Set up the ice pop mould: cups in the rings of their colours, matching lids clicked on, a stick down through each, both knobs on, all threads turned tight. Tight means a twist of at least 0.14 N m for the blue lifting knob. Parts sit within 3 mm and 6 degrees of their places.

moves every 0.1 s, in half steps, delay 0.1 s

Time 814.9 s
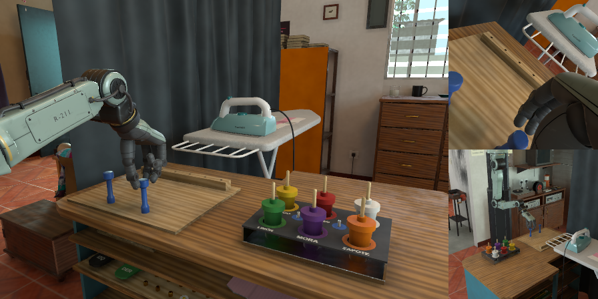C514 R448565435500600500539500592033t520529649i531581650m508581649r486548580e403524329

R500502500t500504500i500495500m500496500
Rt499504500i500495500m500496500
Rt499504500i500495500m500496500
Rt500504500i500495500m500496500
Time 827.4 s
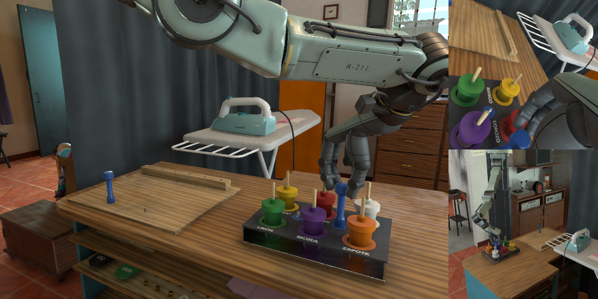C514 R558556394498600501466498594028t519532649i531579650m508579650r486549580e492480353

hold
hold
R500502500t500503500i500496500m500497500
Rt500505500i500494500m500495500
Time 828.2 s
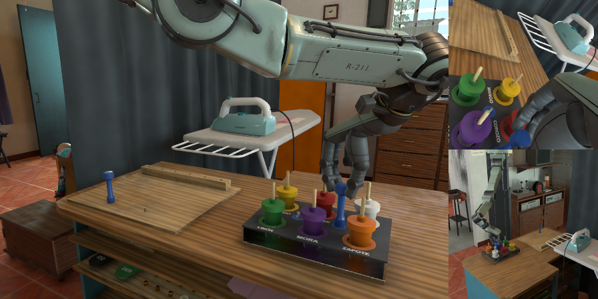C514 R557556394498600501466498594022t519534649i531574651m508575650r486549580e491481353

R501502498500514500500t502519495i499493497m500495497r500500496
R501500498500528500500t502522494i498491497m500492497
R500500500500540500500i498490497r500500496
R499500502500548500500t503519495m499492497r500500497
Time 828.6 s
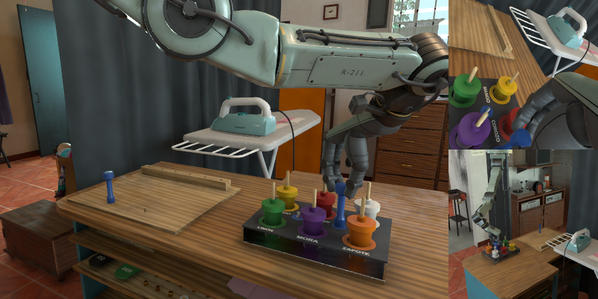C514 R558556393497600501476498597019t519536648i531573650m508575649r486549577e487486351

R499500502500554500500r500500497
R500500500500562500500r500501497
R500500500500566500500
R499500502501568498500r500501497
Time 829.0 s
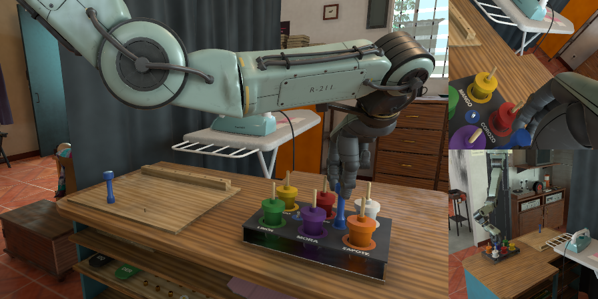C514 R557556393497600502518499598019t519536649i531573650m508574649r486549573e474501349

R499500502501568498500
R499500502500568500500r500501497
R499500502500568500500
R500500500498566499500
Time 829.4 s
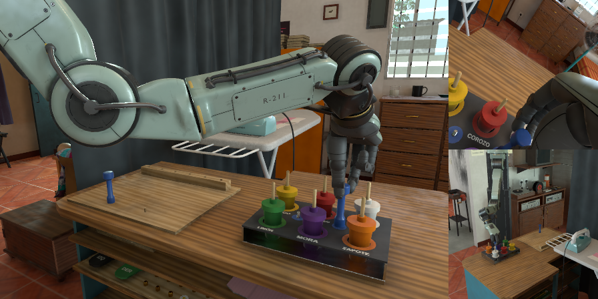C514 R557556394499600503564499576019t518536649i531573650m508574649r486550570e459511349

R500500500498562499500t504519494r500501499
R501500503498562499500
R501500503498562499500
R500500500500562500500
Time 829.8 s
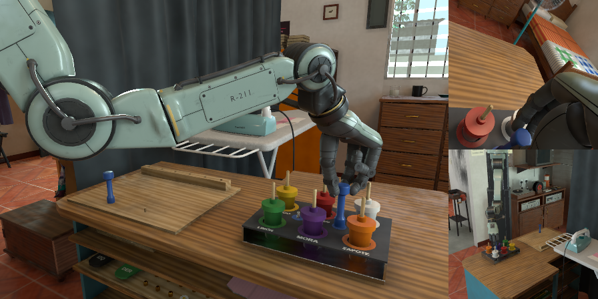C514 R557556394500600503593499537019t519536649i531573650m508574649r486552568e450515352

R500500500500562500500
R502500501498564499500
R500500500498564499500
R500500500498566499500
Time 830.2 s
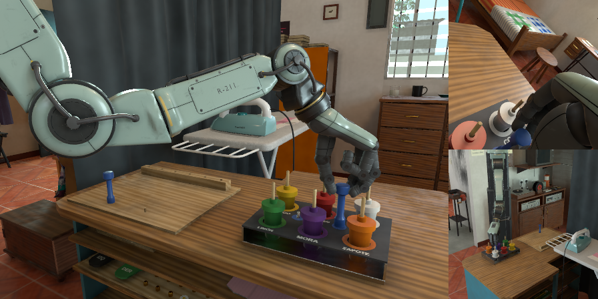C514 R558556394502600503599498490019t519536649i531573650m508574649r486552568e448515357

R502500501499568502500
R502500501499568502500
R500500500497568501500
R500500500497568501500
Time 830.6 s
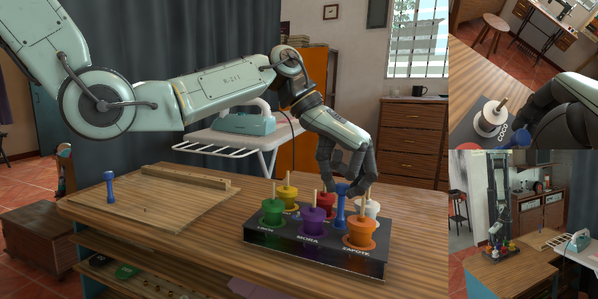C514 R558556394503600502582499442019t519536648i531573650m508574649r486552568e454511365

R500500500499570502500
R500498500499566502500
R500500500499562502500
R502500501500556500500
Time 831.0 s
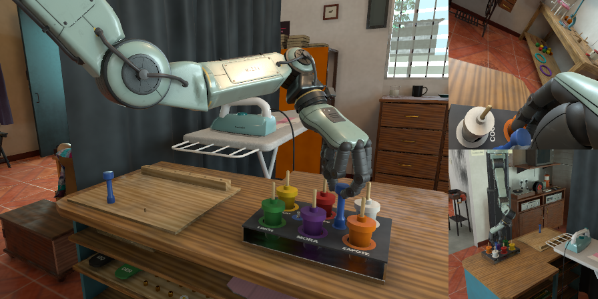C514 R558556394503600500542498409019t519536648i531573650m508574649r486552568e465500375

R500498500500546500500
R500498500501532503500
R500498500501516503500
hold
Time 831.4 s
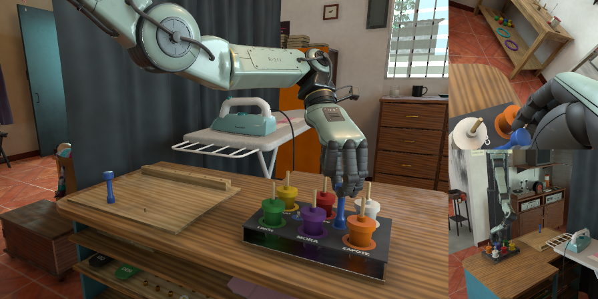C514 R558556394503600498509498400018t519536648i531573650m508574649r486552568e476487381

hold
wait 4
R500496500t502511497i499493498m500495498
R500494500500498500500t500502500i500499500m500499500
R500494500500486500500t500499500i500501500m500501500
